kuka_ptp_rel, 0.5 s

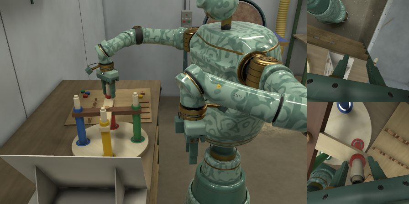R joints 93 55 -89 103 124 -109 59, 467 -286 211, 0 0 -100, 41 -91 0, 49. L joints 101 76 -83 118 142 -127 -110, 378 372 294, -1 1 -100, 31 95 1, 44. Torso joints 390. Base. Camera 685 926 769, -30 -84 -45, -94 35 -2

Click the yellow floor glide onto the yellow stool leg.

R: PTP_REL {A1 10.54, A2 1.50, A3 -0.48, A4 0.54, A5 12.77, A6 -9.66, A7 4.49}
L: PTP_REL {A1 0.07, A2 -0.11, A3 -0.03, A4 0.05, A5 0.07, A6 -0.06, A7 0.20}
L: GRIP(44.6)
